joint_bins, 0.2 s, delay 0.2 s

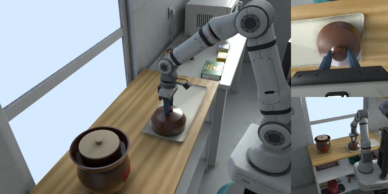R joints 86 16 117 0 47 -8, 88 -444 104, 0 0 -100, 98 20 0, 40. Torso joints 388. Base. Camera 897 75 819, -65 -52 -56, -60 80 -5

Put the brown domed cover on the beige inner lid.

127 121 123 128 140 129 70 128 128 128 128
